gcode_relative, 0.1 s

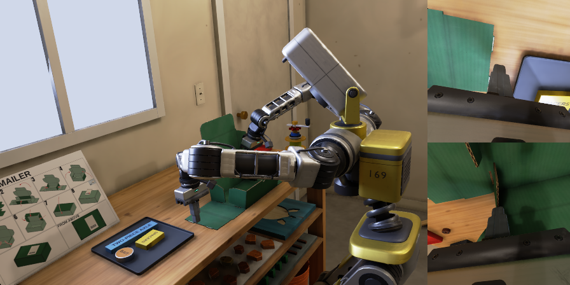R 509 -155 92, 38 0 -93, 2 100 1, 0. L 460 263 36, -5 0 -100, 12 99 0, 0. Base. Camera -277 1074 622, 59 -76 -29, -80 -59 -10

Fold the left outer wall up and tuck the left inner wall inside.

T2 G91 G1 X0.6 Y0.3 Z-3.6
